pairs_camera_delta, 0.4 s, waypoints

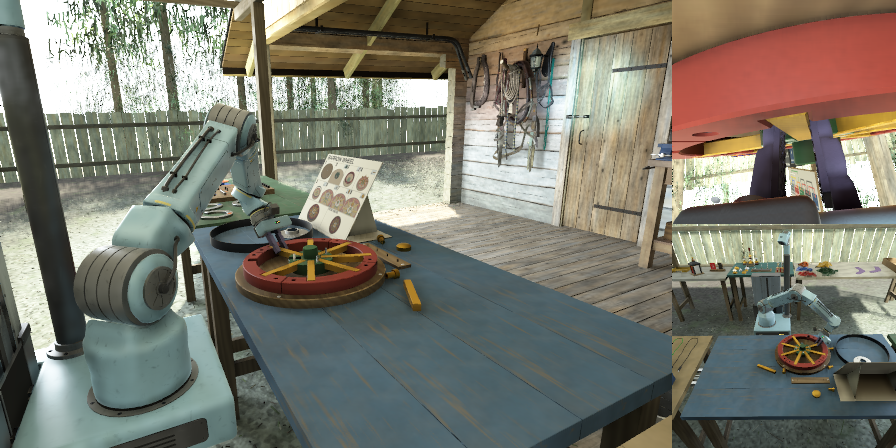R -165 70 1161, 48 85 -20, 66 -20 72, 17. Base. Camera 413, -3 -97 -25

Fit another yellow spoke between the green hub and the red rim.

grip=+15
